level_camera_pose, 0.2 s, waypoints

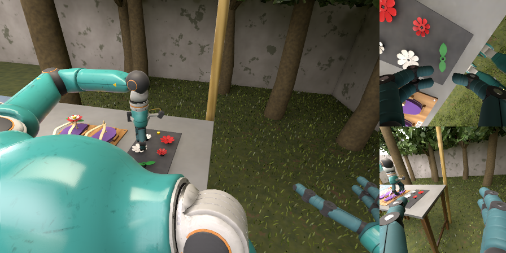R 301 295 289, -20 7 98, 98 8 19, 126, tips 0 -75 146, 12 74 147, -12 74 147. L -150 445 620, 0 100 0, 26 0 -97, 29, tips 0 24 130, 12 -23 131, -12 -23 131. Base. Camera 551, 3 50 86, 100 -6 0
R575574322480507598598508519126t500500500i500500500m500500500 L462611405500600500526500403029t500500500i500500500m500500500 B500500500

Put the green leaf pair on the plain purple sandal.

L463618405500600500527500404029t500499500
